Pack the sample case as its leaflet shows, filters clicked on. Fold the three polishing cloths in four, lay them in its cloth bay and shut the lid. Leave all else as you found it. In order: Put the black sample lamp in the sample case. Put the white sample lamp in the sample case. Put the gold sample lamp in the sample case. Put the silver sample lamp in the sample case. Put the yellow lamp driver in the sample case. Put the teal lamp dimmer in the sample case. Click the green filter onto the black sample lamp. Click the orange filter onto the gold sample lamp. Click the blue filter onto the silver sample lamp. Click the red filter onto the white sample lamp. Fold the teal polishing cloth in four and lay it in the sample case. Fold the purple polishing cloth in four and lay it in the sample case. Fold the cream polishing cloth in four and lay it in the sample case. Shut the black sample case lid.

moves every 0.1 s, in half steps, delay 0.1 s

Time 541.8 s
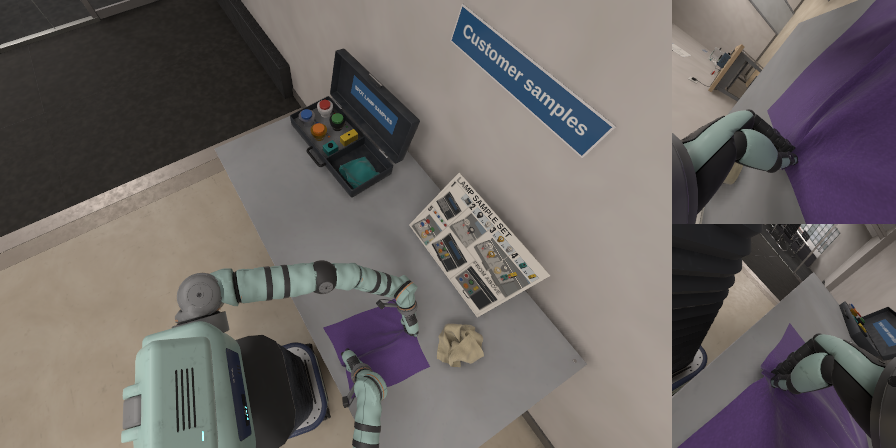C564 R507798269499600501455498589000t513535605i519543606m503543605e505752178 L558798294501600499455501589000t512467605i516456606m503455605e488717317

Rt502519492 Lm500506497
L496502500i501514494
hold
hold
hold
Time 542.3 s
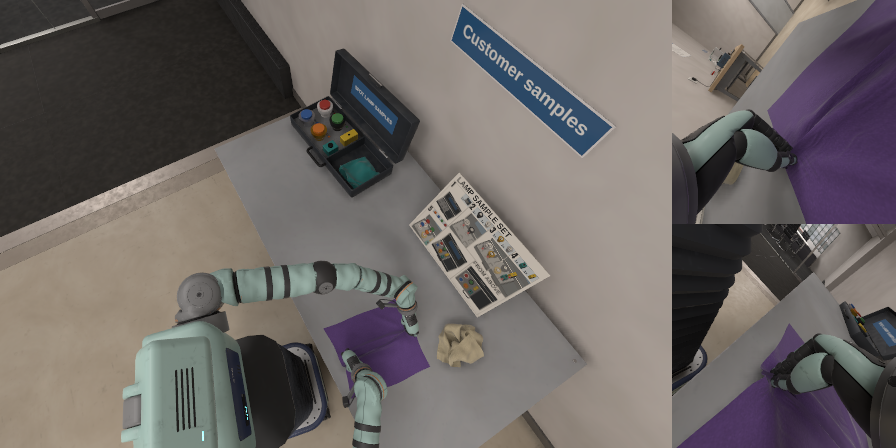C564 R507798269499600501455498589000t513535605i519543606m503543605e505752178 L558798294501600499455501590000t511466605i514455606m503455605e488717317

hold
R500496500 L496494502
R500488500 L496486502
R498476500m501495498 L496474500
R496466500500500498500 L492464499e499468524
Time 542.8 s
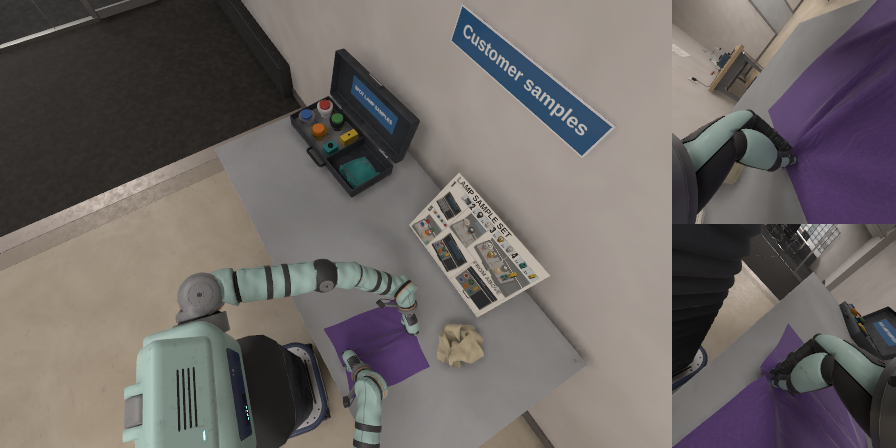C564 R508796269499600501456498590000t512535605i519543606m503543605e506750177 L558797294501600499456501590000t511466605i514455606m503455605e488713319

R496460502 L490456501e497466530
R498460504500500498500 L492454503502500496500
R497458506500500496500 L491458505503500494500
R495458508501500494500 L493458507503500494500
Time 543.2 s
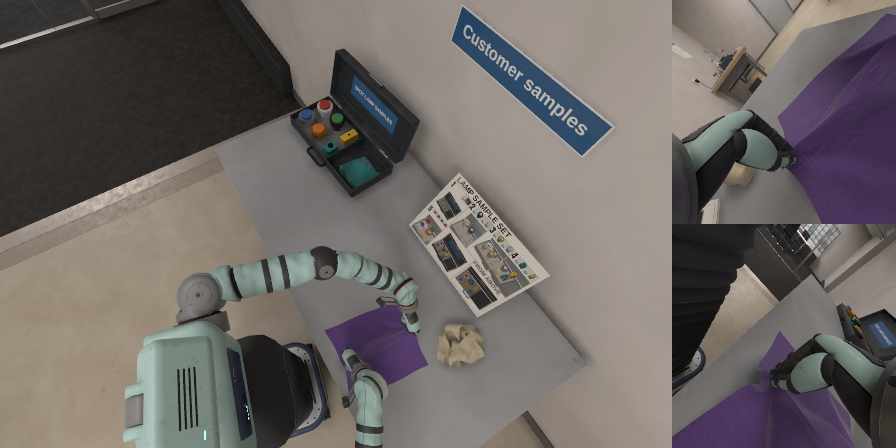C564 R507788270501600502455499590000t512535605i519543606m503542605e509747177 L557788295503600500455501589000t511466605i514455606m503455605e488702326

R493460509 L493458509505500494500
R491460509502500496500 L491458509505500494500
R491460511502500496500 L489458511505500494500
R491460513500500496500 L489460511505500494500
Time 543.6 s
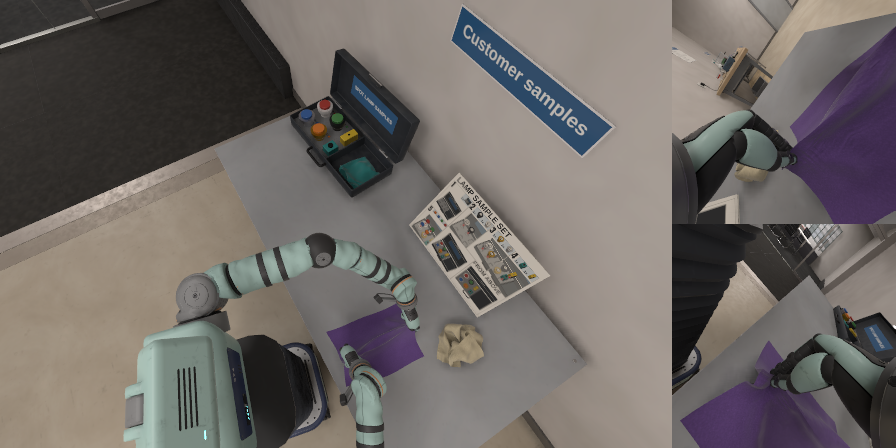C564 R506779272504600503455500590000t512535605i519543606m503542605e512743179 L556779297508600503455500589000t511466605i514455606m503455605e486692330

R489460513500500496500 L489462511503500494500
R491460513502500496500 L491462513503500494500
R491460513503500494500 L491460513505500494500
R490462515 L488462515505500494500
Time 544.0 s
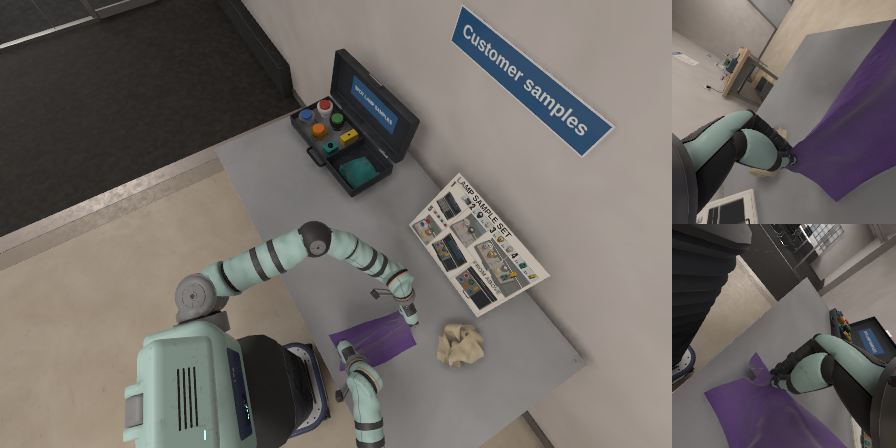C564 R505771275507600504456500590000t512535605i519543606m503542605e515738182 L555771300512599506455500589000t512466605i514455606m503455605e483683334

R488464515502500496500 L488462515503500494500
R488464517502500496500e508490521 L488462517503500492500
R488466517502500496500 L488466515503500494500
R491472513 L489472513502502496500
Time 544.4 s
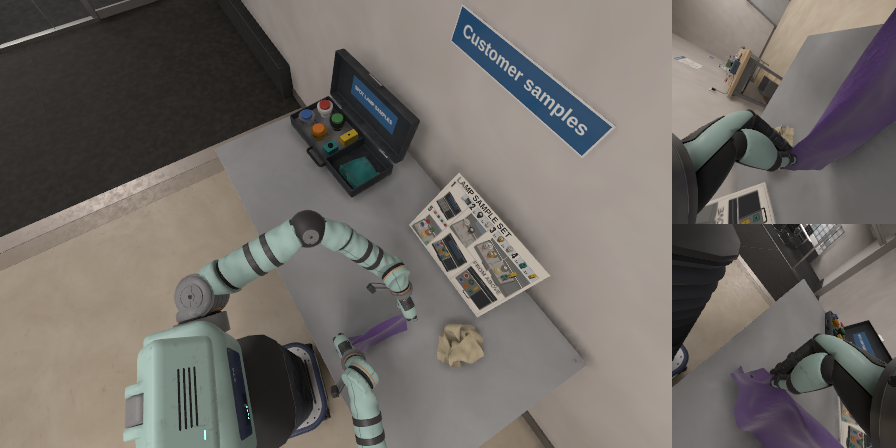C564 R503764278511599505456500590000t512535605i519543606m503542605e517735186 L553763303517598509455500589000t512466605i514455606m503455605e479676337

R493480509500500498500 L493480509502502496500
R495486506500500498500 L495486506
hold
hold
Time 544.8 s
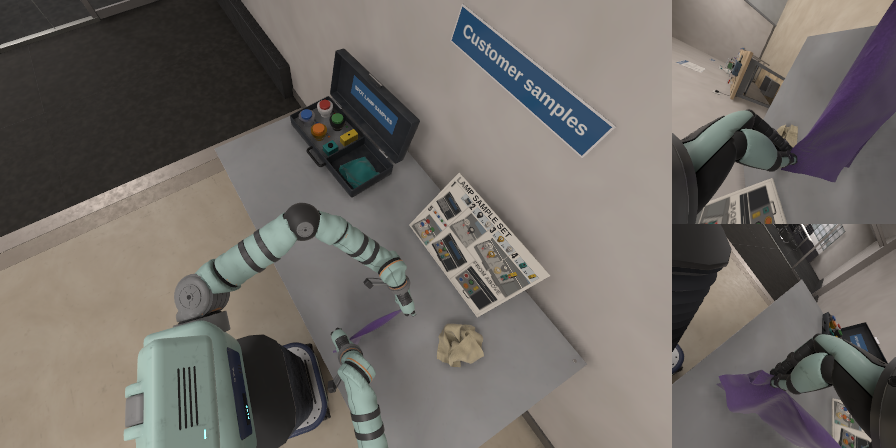C564 R502760280512599505456501590000t512535605i519543606m503542605e518733188 L552760305520598510456500590000t512466605i514455606m503455605e478674339

hold
hold
hold
hold
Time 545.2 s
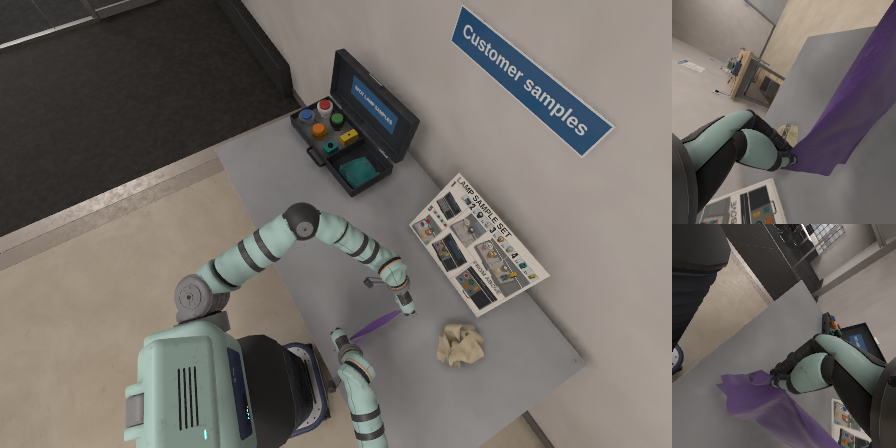C564 R502760280512599505456501590000t512535605i519543606m503542605e518733188 L552760305519598510456500590000t512466605i514455606m503455605e478674339

L498498498
hold
hold
hold
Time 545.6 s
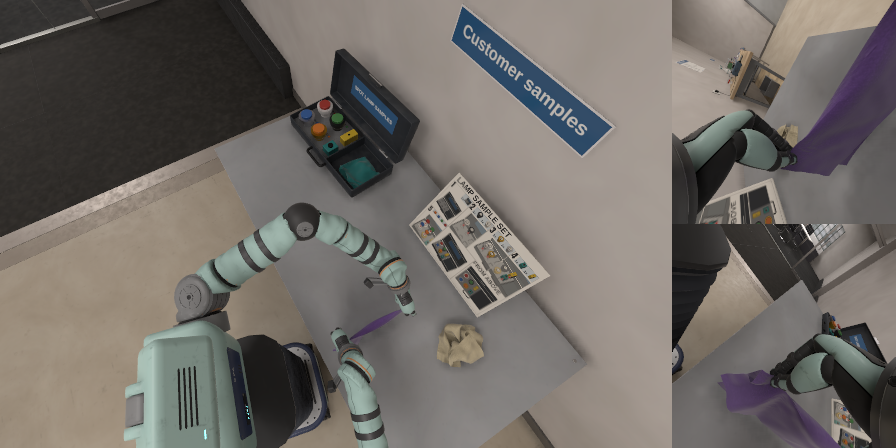C564 R502760280512599505456501590000t512535605i519543606m503542605e518733188 L552760305519598510456500590000t512466605i514455606m503455605e478674338

hold
B495498502
B483493506
B470487510
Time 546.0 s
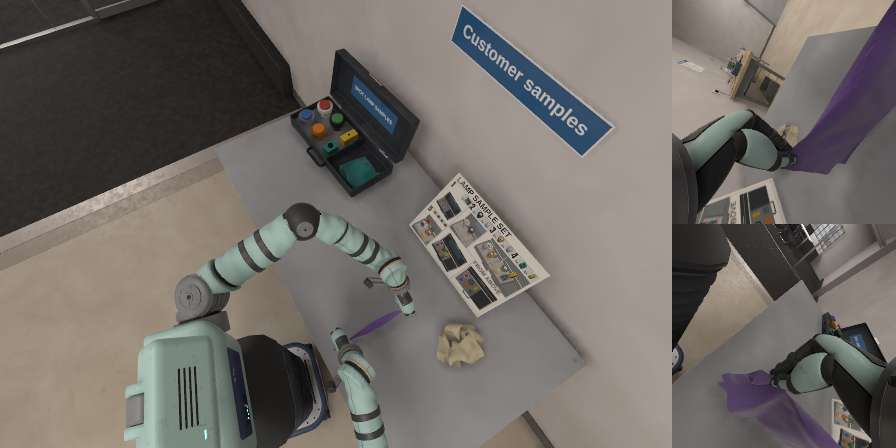C564 R501760280512599505455501589000t512535605i519543606m503542605e516733187 L551761305519598509455500589000t512466605i514455606m503455605e474674337

B460482513
R487492489502500498500 B457481514
R493494493 B462483513
B474488509
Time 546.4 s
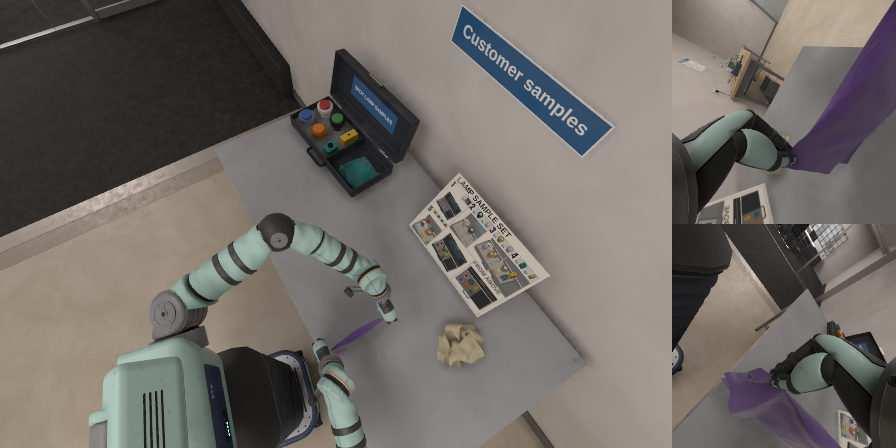C564 R483759270512599507452500588000t512535605i519543606m503542605e504733178 L532759297520597511452500588000t512466605i514455606m503455605e456674326

B488495504
hold
hold
hold
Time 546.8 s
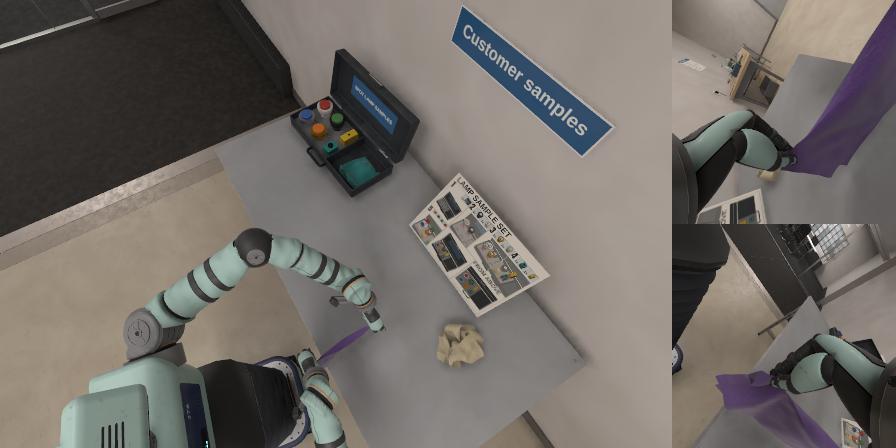C564 R481760268512599506451500587000t512535605i519543606m503542605e502733177 L529760295519598511451500587000t512466605i514455606m503455605e454675324

R491494493
hold
hold
hold
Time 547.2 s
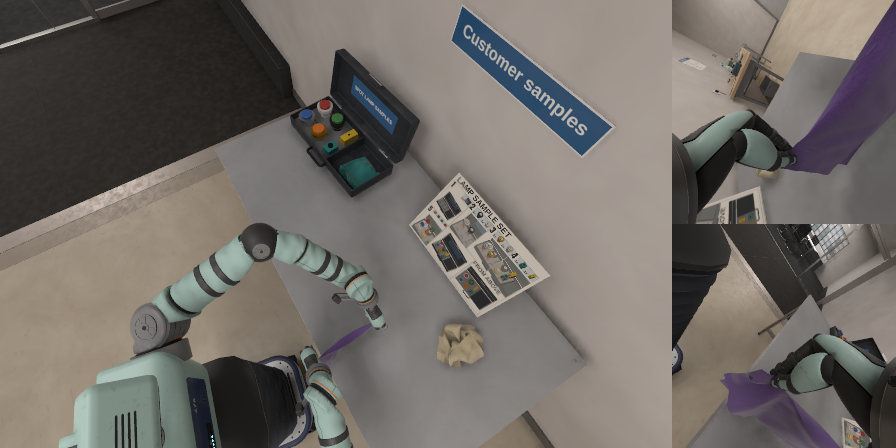C564 R480760268512599507451500587000t512535605i519543606m503542605e502733177 L529759295519598511451500587000t512466605i514455606m503455605e453674325

hold
hold
hold
hold
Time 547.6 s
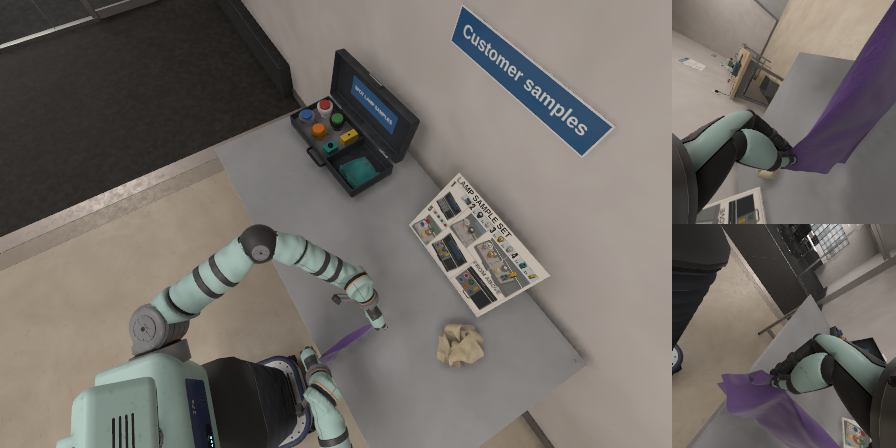C564 R481760268512599506451500587000t512535605i519543606m503542605e502733177 L529760296519598511451500587000t512466605i514455606m503455605e453674325

hold
hold
hold
hold
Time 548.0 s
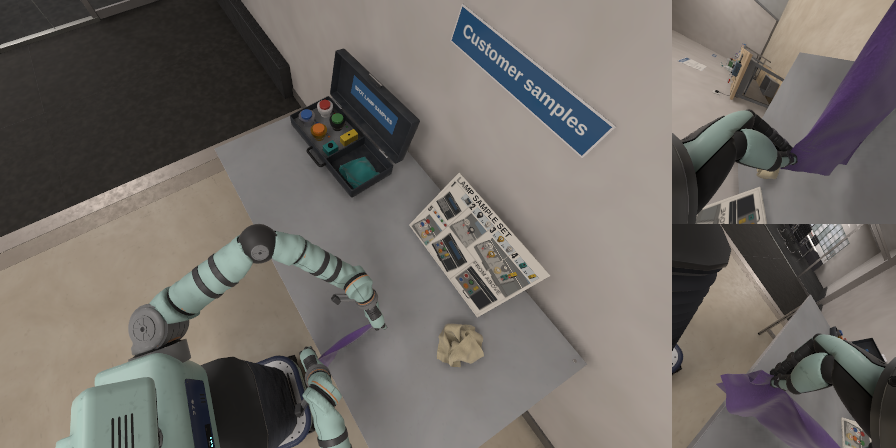C564 R480760268512599506451500587000t512535605i519543606m503542605e502733177 L529760295519598511451500587000t512466605i514455606m503455605e453674324

hold
hold
hold
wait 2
R500496504 L499496506
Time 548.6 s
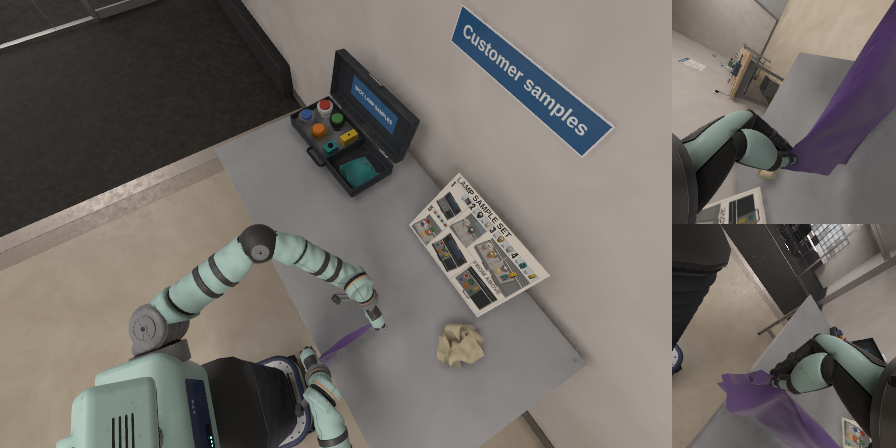C564 R480760268512599506451500587000t512535605i519543606m503542605e502733177 L529760295519598511451500587000t512466605i514455606m503455605e453674325

R501494512500500498500 L501494512502500498500
R502492522 L500492520502500496500
R501490528502500496500 L499490528503500494500
R499490532 L499492532503500494500
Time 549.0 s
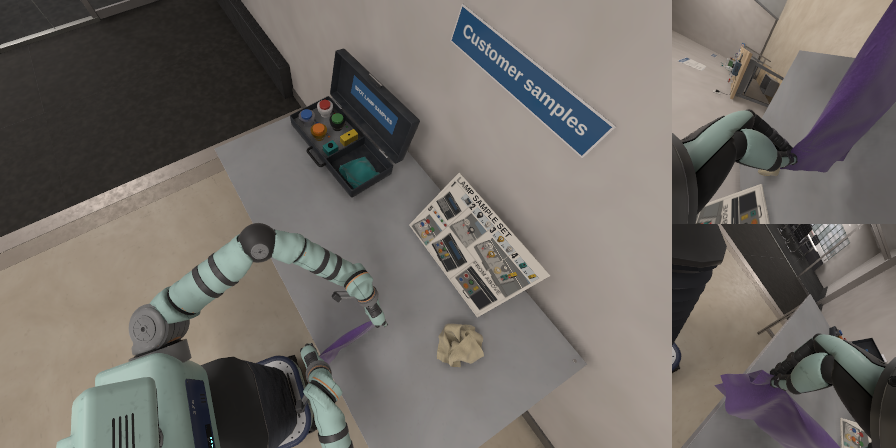C564 R481759271513599507451501587000t512535605i519543606m503542605e502732181 L530759299521597512451500587000t512466605i514455606m503455605e452674327

R499494532502500496500 L497494532503500494500
R497494532504500496500 L495494532505500494500
R495494530504500496500 L493494529505500494500
R491496527502500496500 L491496527503500492500
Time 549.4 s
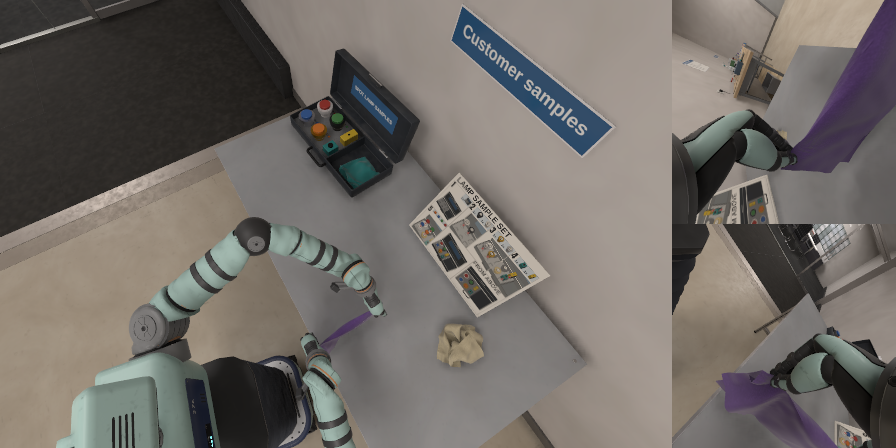C564 R481758279515598509450500587000t512535605i519543606m503542605e501732187 L529758306525596514451500587000t512466605i514455606m503455605e449674331

R487496527502500496500 L489498527503500494500
R485498531 L485498531
R481500532 L481500532
R481504530 L481502530
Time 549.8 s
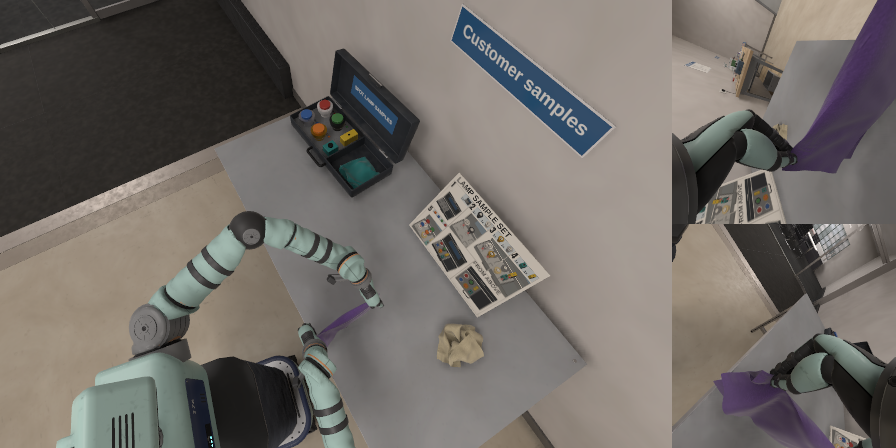C564 R479758286517598510450500587000t512535605i519543606m503542605e500731194 L527759313528595516451500587000t512466605i514455606m503455605e445675335

R483506526 L481506526
R489510513 L489510513
R496514500 L496514500
R503518486 L503520486
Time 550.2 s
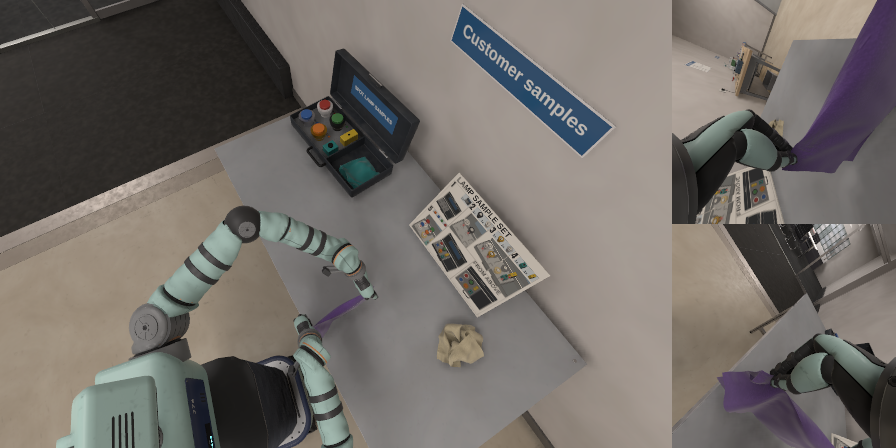C564 R476761291517598509450500587000t512535605i519543606m503542605e498733198 L524761318528595515451500587000t512466605i514455606m503455605e443677338

R508522479502500500500 L508522479502498500500
R511522475e495528473 L511520475504498500500
R513518475504500500500e495526471 L513516475
R513516473504500502500 L513514473504500500500
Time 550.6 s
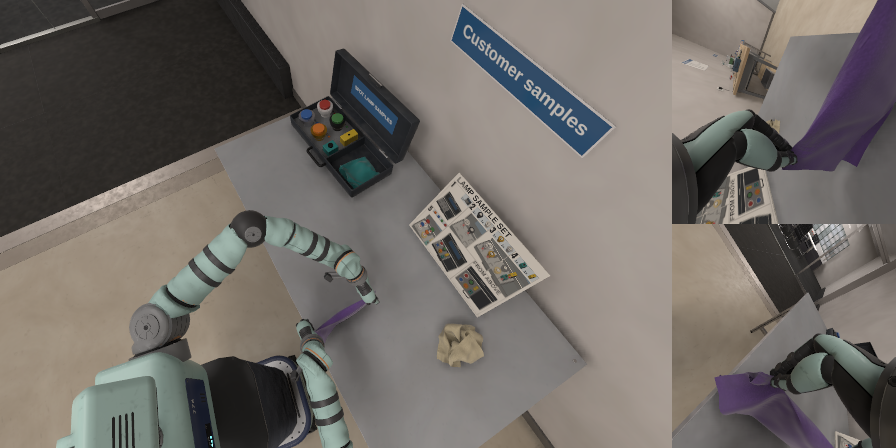C564 R478766287516598511450499587000t512535605i519543606m503542605e497738192 L526766314527595517450499587000t512466605i514455606m503455605e447680335

R511514471504498502500 L513514473504498500500
R513514471 L513514471504498502500
R513514473504500502500 L513512471
R513516473506500505500 L511514473504498500500
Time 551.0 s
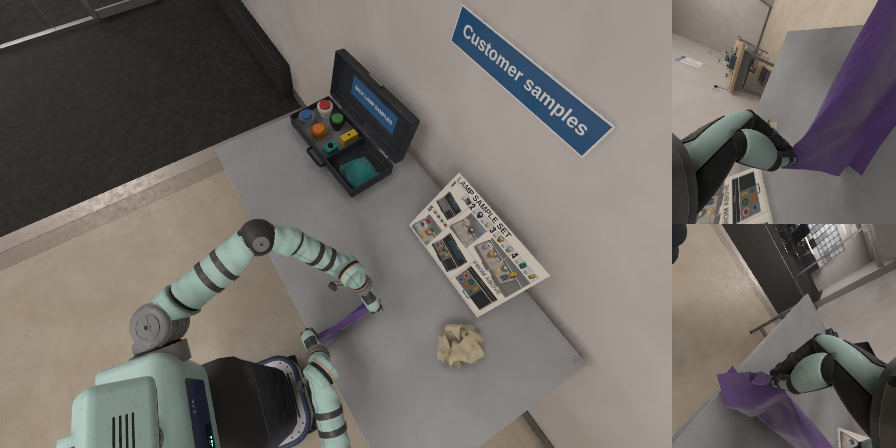C564 R481770281515598513450496586000t512535605i519543606m503542605e497741184 L530770309526595520450496586000t512466605i514455606m503455605e452682329

R513516473508498505500 L511516473506498501500
R513516473508498503500 L511516473506498503500
R511516473510498505500 L511516475
R511518473510498505500 L513516475504498502500
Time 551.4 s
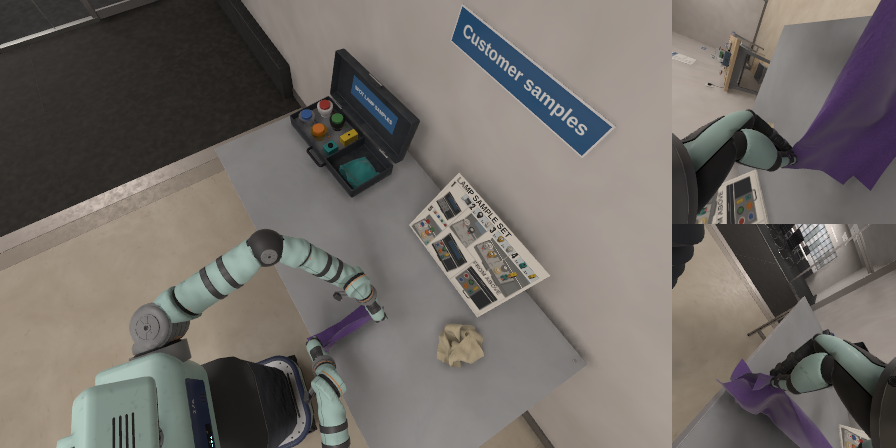C564 R484774276512597519449489585000t512535605i519543606m503542605e495745176 L532774303524594523448492585000t512466605i514455606m503455605e457684323

R511518475508498505500 L511516475506498503500
R511518475508498505500 L511516475
R513518475510498505500 L511516475504498500500
R513518475510498505500 L511516475506498503500
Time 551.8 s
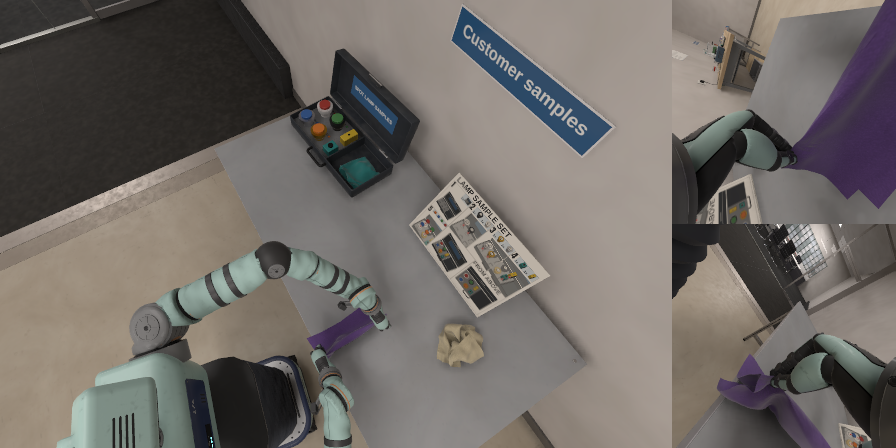C564 R487779271507596526448481584000t512535605i519542606m503542605e492749168 L535779298522594526447489584000t512466605i514455606m503455605e462686316

R511518475510498505500 L512516477
R511518475510498505500 L511516475504498500500
R513518475510498505500 L511516475506498503500
R513518475512498505500t502520492 L510516477506498503500
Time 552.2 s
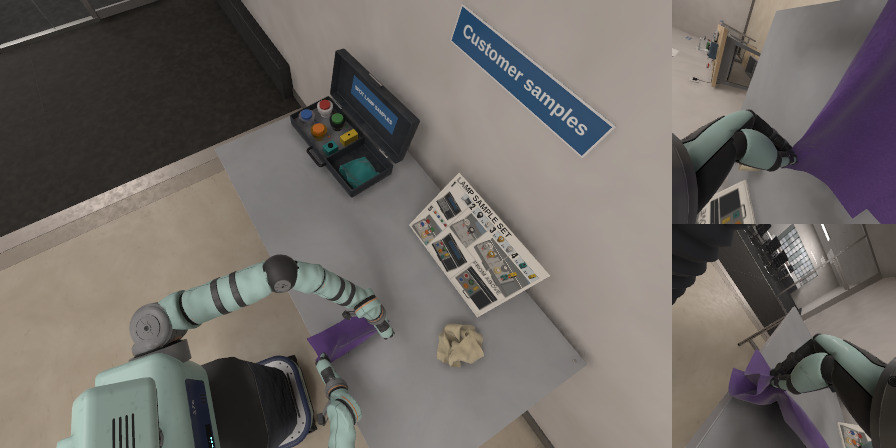C564 R490783266503594533448473581000t512535605i519542606m503542605e488752162 L538783293520593530447485583000t512466605i514455606m503455605e465690308

R510518477511498507500 L510518477506498503500
R510520477511498507500 L510518477506498503500
R511520475512498505500m501495497 L511516475506498503500
R513518475512498505500 L511516475506498503500
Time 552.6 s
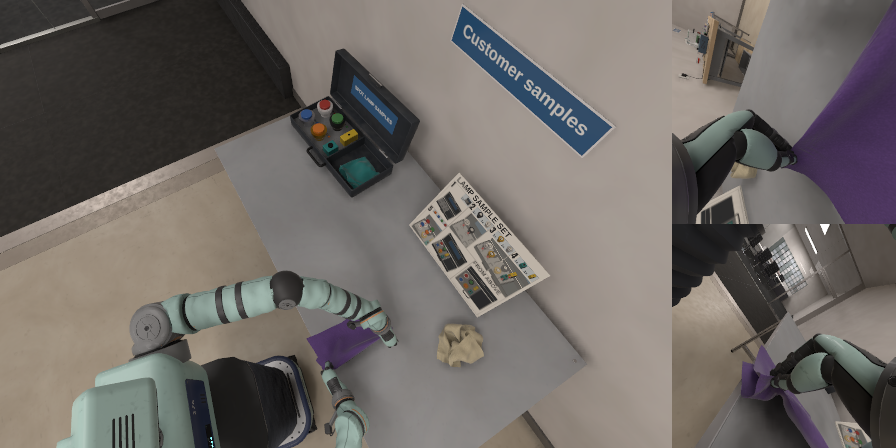C564 R493788261497591542448463577000t512535605i519542606m503542605e484756157 L541788288517593534446480582000t512466605i514455606m503455605e468695299

R511518475511496507500 L510516477506498501500e507538471
R510518477512496505500 L510516477506498501500e503540476
R510516477510498505500 L510516477e503544476
R510514479508498505500 L510514479502498500500e501544476
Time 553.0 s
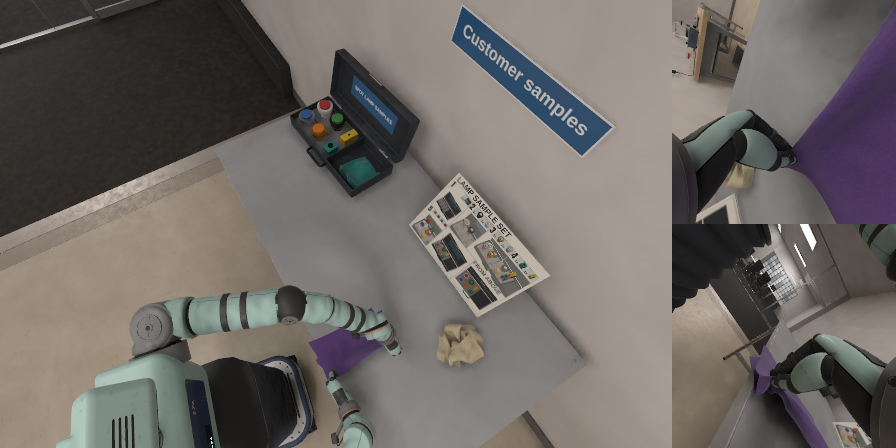C564 R496792255492587549448454572000t512535605i519542606m504542605e479759154 L544792283515591538445476580000t512466605i514455606m503455605e469702293

R508512481508498505500 L508510483502498500500e498540480
R505508488506500503500 L503506488502500500500e499532488
R503504494504500502500 L501502492
hold
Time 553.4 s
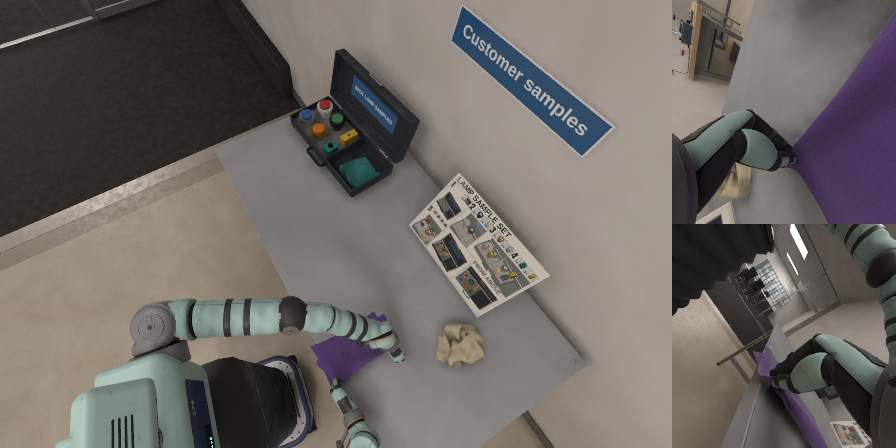C564 R498795252489584554449449569000t512535605i519542606m504542605e477760153 L546795279514591539445474579000t512466605i514455606m503455605e469708290

R498498500
hold
hold
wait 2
L494496503
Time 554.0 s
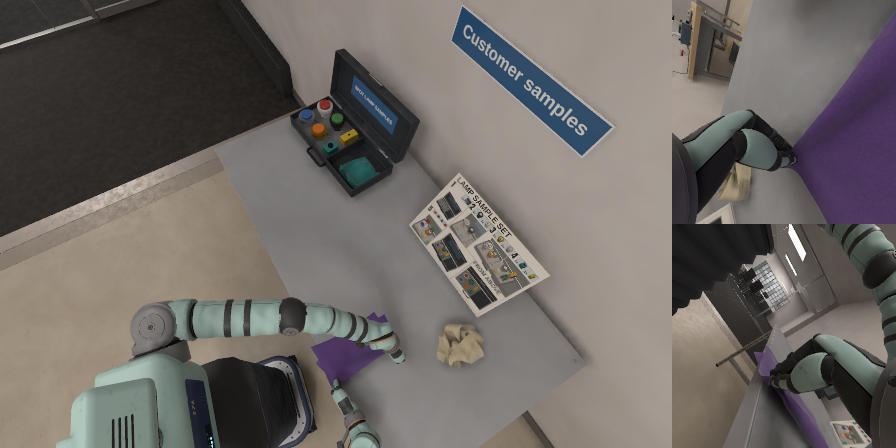C564 R498795251488583554449448569000t512535605i519542606m504542605e477760153 L546795279514591539445474579000t512466605i514455606m503455605e469708290

hold
hold
hold
Rt502518493i497489495m499495498 Lt503484493i503513495
Rt501510496i498495497m499499499 Lt502491497i503508497m500503499
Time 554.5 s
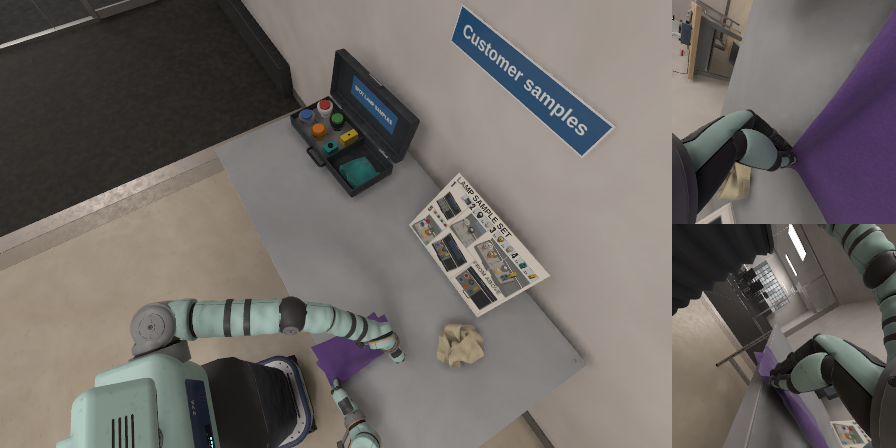C564 R498795252488583554449448569000t512535605i519542605m504542605e477760153 L546795279514591539445474579000t512466605i515455606m503455605e469708290

Rt501501499i499502499m500503500 Lt501499499i502501499m500499500
Rt501497499i499504499m500504500 Lt500502500i501498499m500498500
Rm500504500
Rt501497500i499502500
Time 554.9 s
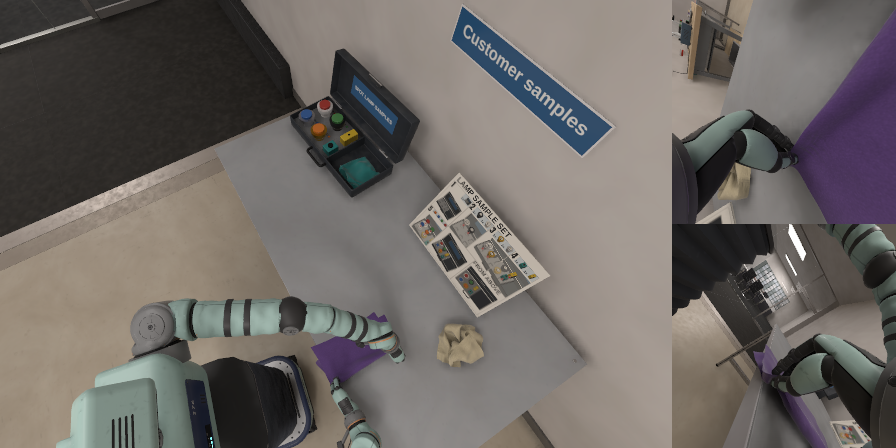C564 R498795252488583554449448569000t512533604i518546605m503546605e477760153 L546795279514591539445474579001t513467605i518454605m503453606e469708290

Rt501496500i500503500m500503500 Lt500503500i500497500m500498500
Rt500498500
R498496500 L496496500
hold
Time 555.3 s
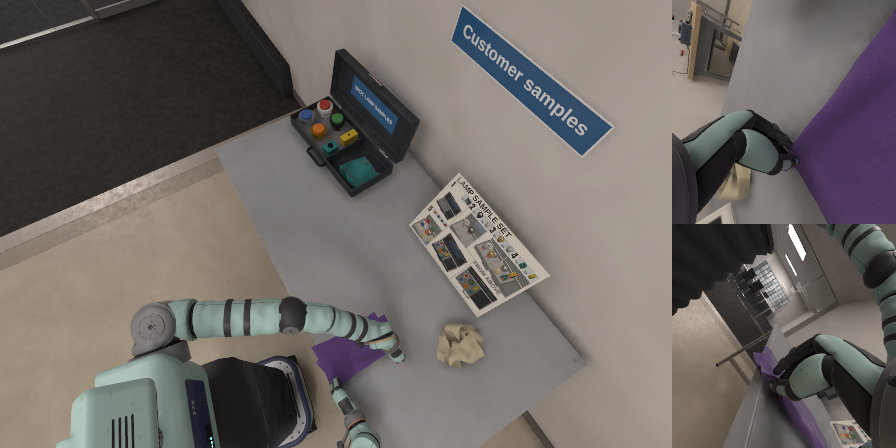C564 R498795251488583554449448569006t513530604i518549605m503549605e477760153 L546795279514591539445474579006t513470605i518451605m503452606e469708290

Rt500497500i500503500m500503500 Lt500503500i500497500m500497500e500510504
Li500498500
Rt500495500i500504500m500505500 L496496500t500505500i500496500m500495500
R498496500 Lt500503500
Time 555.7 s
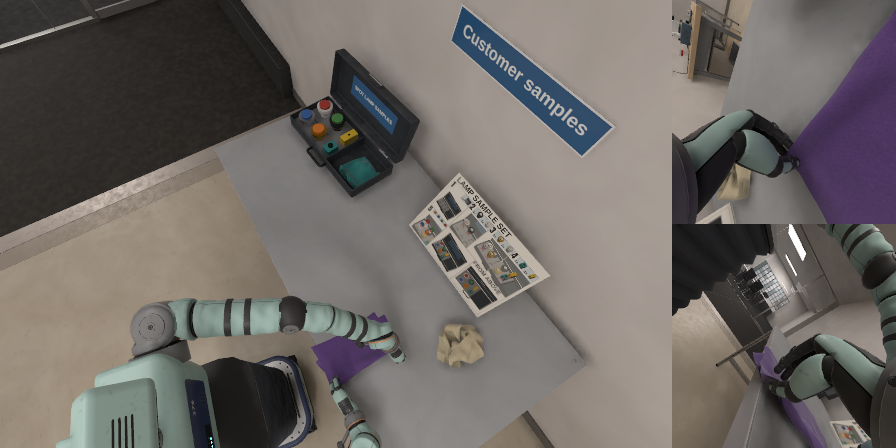C564 R498795251488583554449448569012t512527604i518552605m503552605e477760153 L546795279514591539445474579012t513473605i518449605m503448606e469708291

R498496498t500495500i500505500m500505500 L496496498t500504500i500496500m500496500e500510502
Lt500503500i500496500m500497500e500510504
R498496500t500495500i500505500m500504500 L496496500502500500500t500504500i500496500m500496500
R498496500 L498496498t500504500i500496500m500496500
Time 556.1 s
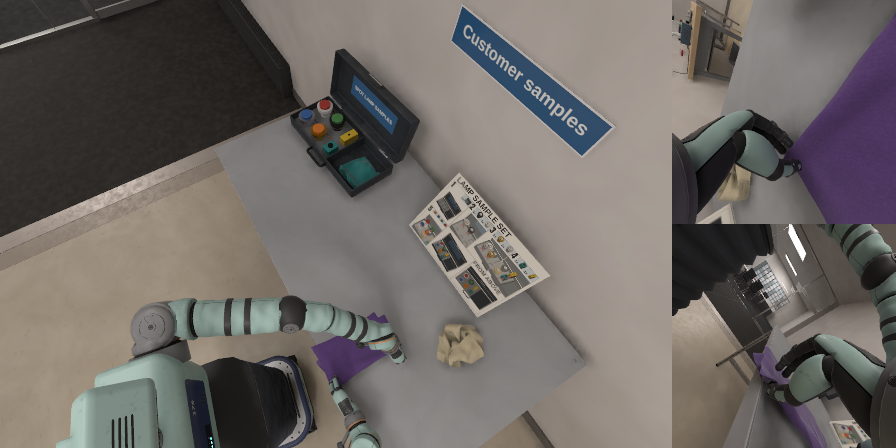C564 R498795251488583554449448569022t512522604i518557605m503557605e477760153 L546795279513591540445474579020t513477605i518444605m503444606e469709291

R498494498498500498500t500496500i500504500m500504500 L498494498500500500500t500504500i500496500m500496500e498512504
L496494498498500500500t500504500i500496500m500497500
R498490498494500495500 L496490498496500500500i500498500
R500482498489502493500 L498482498494502497500
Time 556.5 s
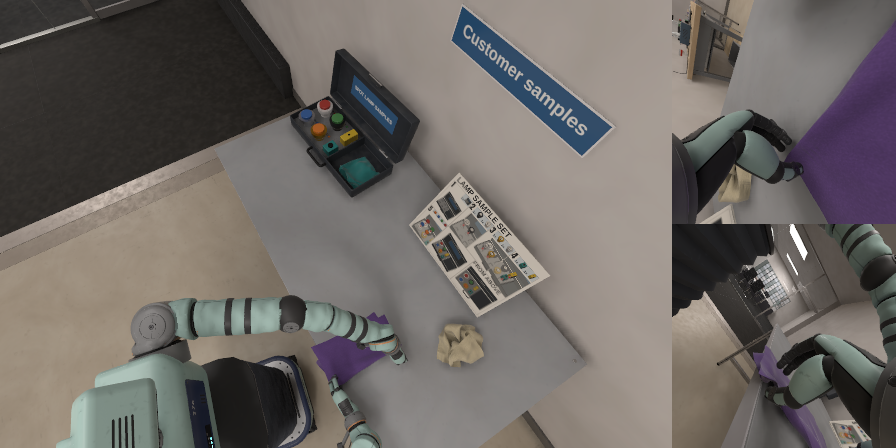C564 R498794250490585552448451570029t512519604i518560605m503560605e478759152 L547794278513591539445475579029t512481605i518440605m503440606e468709292

R500474496487502493500 L498474498494502495500e500486522
R500468496487504493500 L498468496492502495500e499484526
R498468500487504493500 L498468498492502495500e497484526
R496472502485502492500 L496472502492504495500
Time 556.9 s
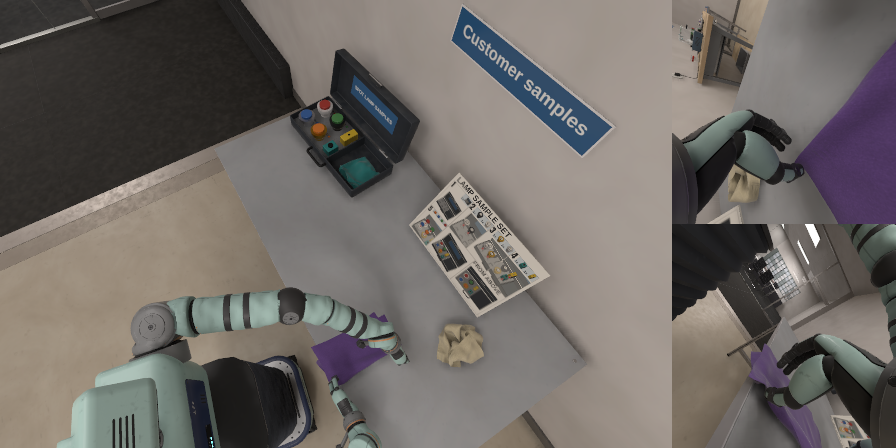C564 R499788249497590543448461576029t512519604i518561605m503561605e483754149 L547789277517593534445480581030t512482605i518440605m503440606e468704297

R496478504485502492500 L494476503492504495500
R495478506485504490500 L494478503492502495500
R495480506485504490500 L496482504492502497500
R495484506487502493500 L495484506492502497500
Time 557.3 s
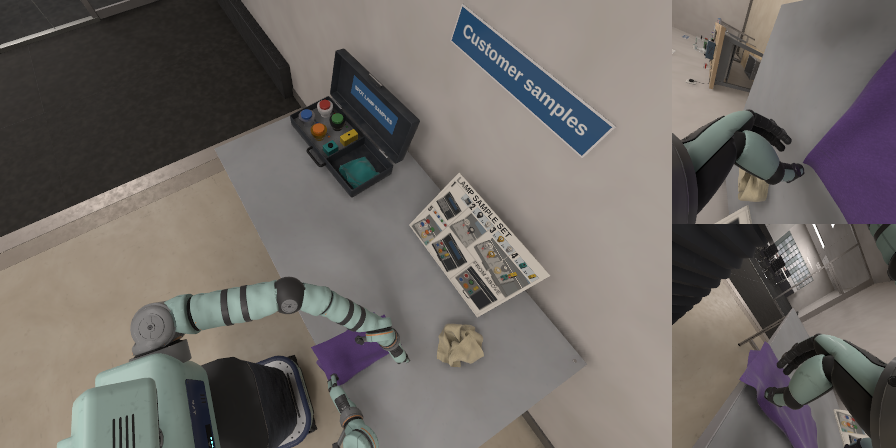C564 R499784250504595532448474581029t512519604i518561605m503561605e488749149 L547784277521594528447487584030t512482605i518440605m503440606e467701302

R493488505488502495500 L493488505494502497500
R495490506492502495500 L494490503496502498500
L494494501
hold
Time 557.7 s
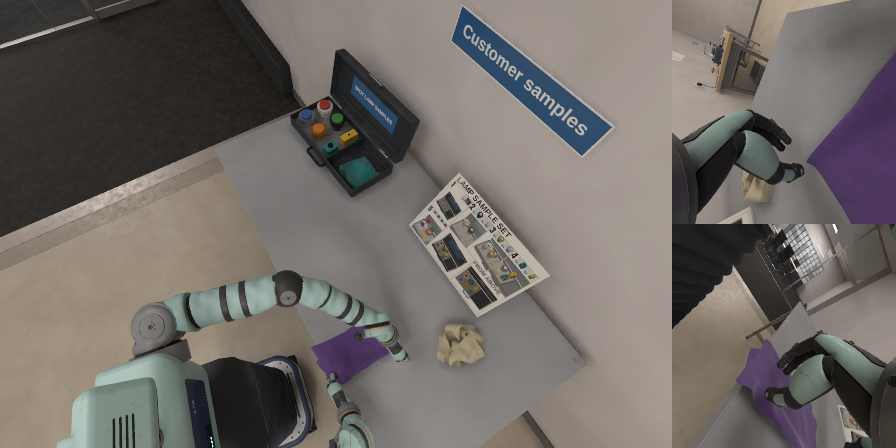C564 R498783251507596527448481583029t512519604i518561605m503561605e490746151 L546783278523594525448490585030t512482605i518440605m503440606e467700305

R498496500
hold
hold
R497496510496502500500t500499500 L491496509498502500500m500499500
R496498520494502501500i500501500m500501500 L482496518496502502500t500501500i500499500
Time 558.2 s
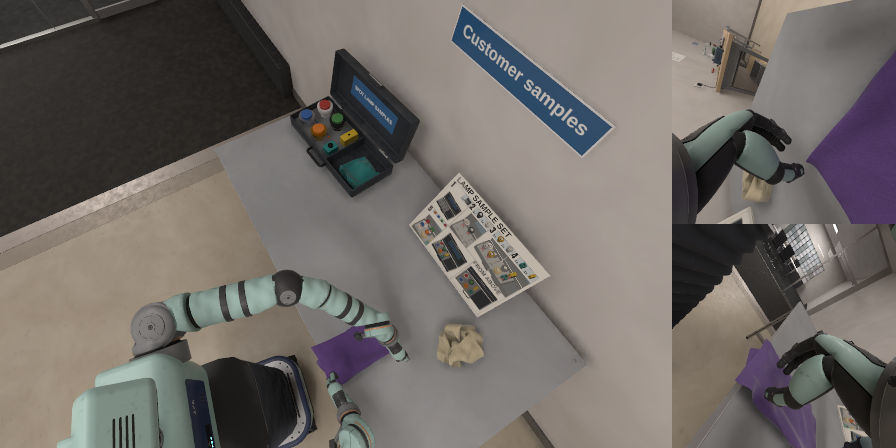C564 R498783251507596526448482584030t512519604i518561605m503561605e491746152 L546783279523594525448490585030t512482605i518440605m503440606e466700307

R495500530492504503500 L473500529494504503500
R496502538487506505500t501498500 L468502539491506505500i500498500m500499500
R496504542485506504500 L468504541491506507500t500501500i500499500
R496508538485506504500i500501500m500501500 L470508539491508507500t500502500i500499500m500498500
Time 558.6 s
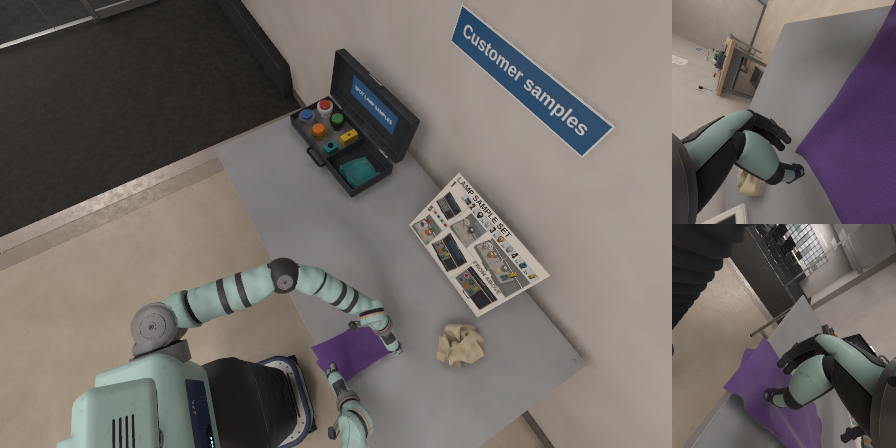C564 R498784259505598517452487587032t513517604i518561605m503562605e494745161 L540784286520596519452493587032t512483605i518438605m503438606e462701316

R497512532487508505500 L473512531491508507500
R497514528487508505500t500499500i500502500m500502500 L475514526491506507500i500499500
R498516520485506504500 L482514520491506507500
R499516514485506504500 L486516515491508505500
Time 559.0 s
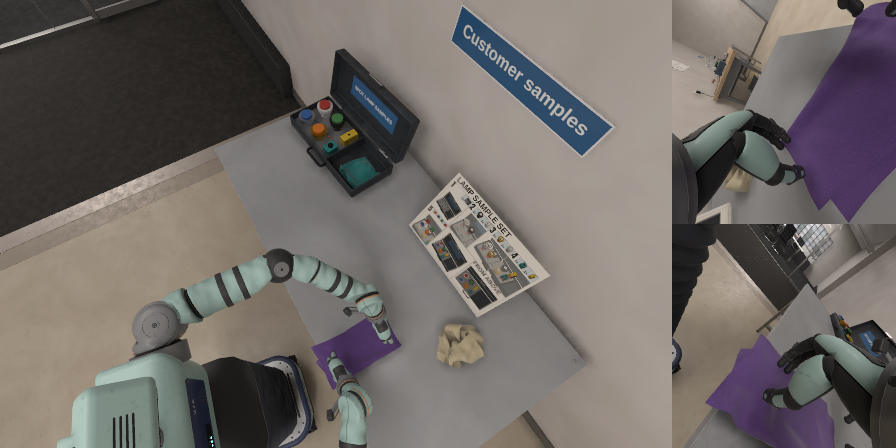C564 R497788264501600506457495590035t513516604i518563605m503563605e496744170 L535788292516598511457497590035t512484605i518437605m503437606e459707322

R499520508490506503500 L491520507491506505500
R498524504494504501500 L496522504
R498526500 L498526500
R498526500 L498526498500500500500
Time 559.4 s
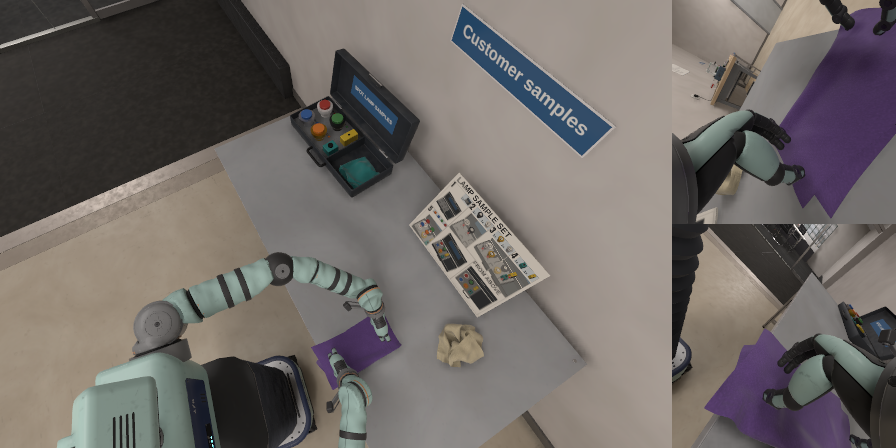C564 R497794266500600501459499591035t513516604i518564605m503564605e496745174 L535794293514599507459500591035t512484605i518437605m503437606e458714321

R498520498 L496518498
R498512498 L496512498
hold
hold
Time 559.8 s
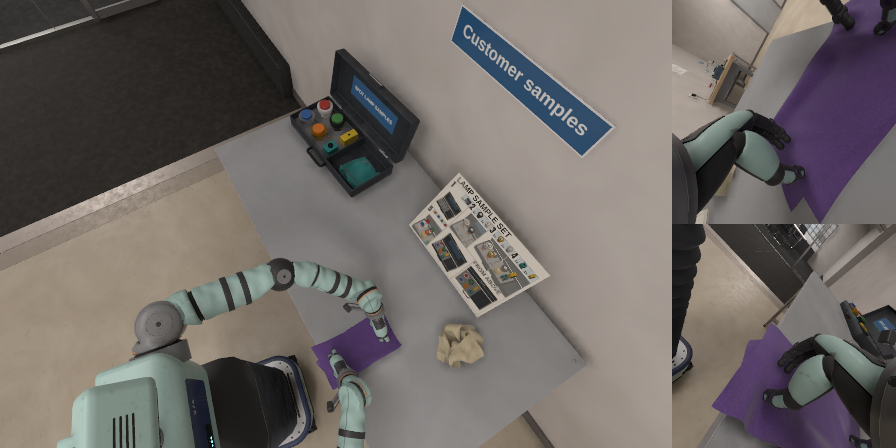C564 R497797266500600501459499591035t513516604i518564605m503564605e494746174 L535797293513599506459500591035t512484605i518437605m503437606e459717319

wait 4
L498496498
hold
hold
hold
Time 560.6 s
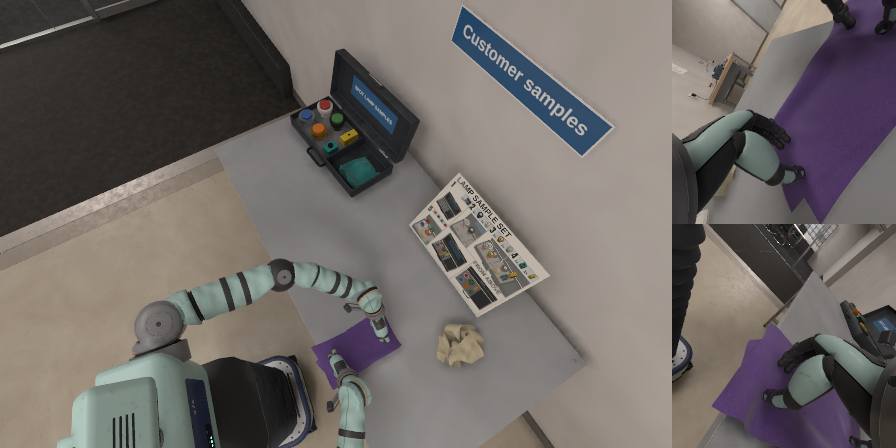C564 R498797266500600501459499591035t513516604i518564605m503564605e494746174 L535797293514599507459500591035t512484605i518437605m503437606e459717319

R498498500
R498500500 L496498498
hold
R498500498 L498498500
R498502498 L498498500
Rt500499501
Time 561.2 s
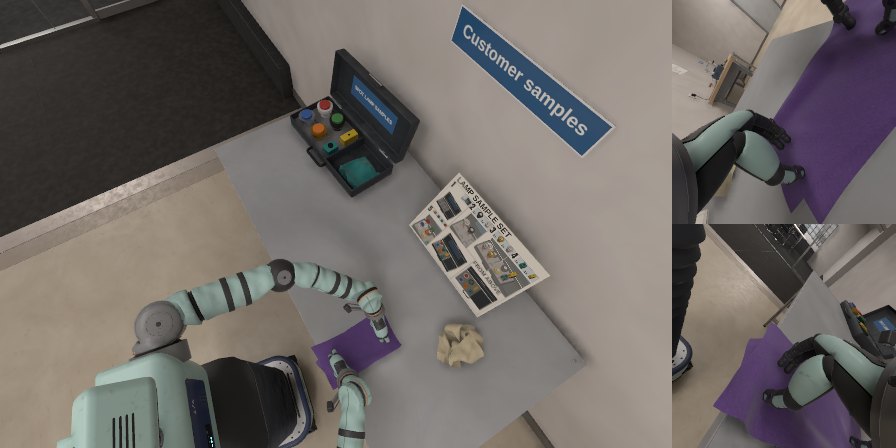C564 R498798266500600501459499591035t513516604i518564605m503564605e494747174 L535797293514599507459500591035t512484605i518437605m503437606e459718318

Ri500500501 L496498500
R498500498500498500500m500500501 L496500500500498500500
R498500496500496500500 L496500500500496500500
R499502492500496500500t500498500 L494500501498496500500
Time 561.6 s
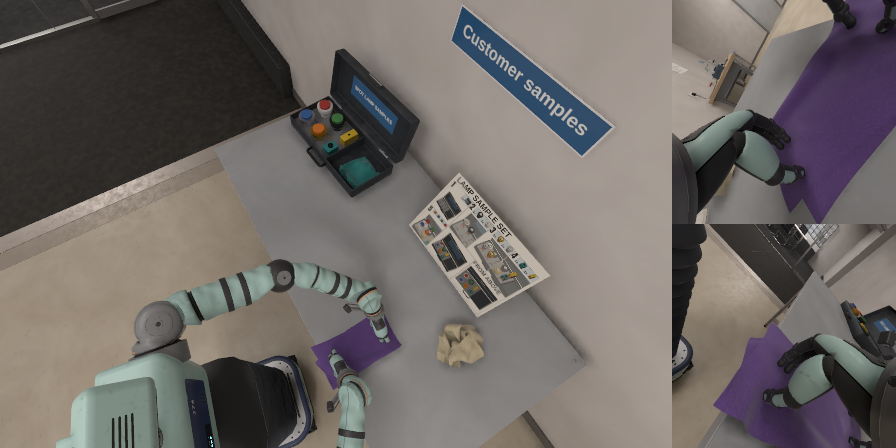C564 R497797265500600501458499591035t513516605i518564606m503564605e494746174 L535798293514599507458500591035t512484605i518437605m503437606e459717319

R499502490500494500500 L492500501498494500500
R499500490500492500500 L490500501500492500500
R499502488500492500500t500497500i500499499 L490500501500494500500t501501500
R499502488500492500500m501499499 L490500501500494500500
